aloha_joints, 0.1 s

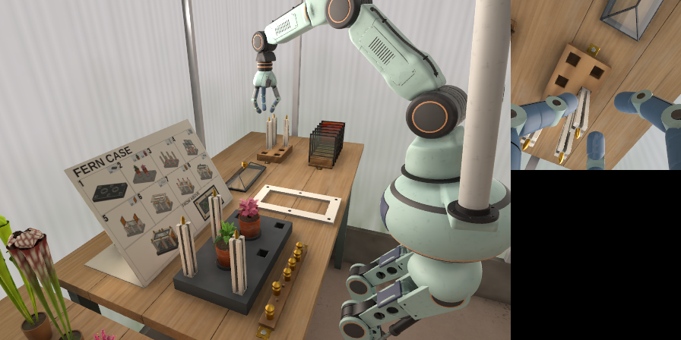R joints 23 33 69 4 69 -24, 539 -227 231, 0 0 -100, 100 -1 0, 40, tips 0 -27 146, 24 14 147, -25 14 147. Torso joints 250. Base. Camera 99 879 504, 37 -83 -42, -92 -40 -2
[0.401, 0.581, 1.203, 0.070, 1.212, -0.413, 0.28, 0.000, -0.027, 0.146, 0.024, 0.014, 0.147, -0.025, 0.014, 0.147, 0.250, 0.000, 0.000, 0.000]

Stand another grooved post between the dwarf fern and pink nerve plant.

[0.470, 0.682, 1.044, 0.071, 1.270, -0.474, 0.28, 0.000, -0.027, 0.146, 0.024, 0.014, 0.146, -0.025, 0.014, 0.146, 0.250, 0.000, 0.000, 0.000]
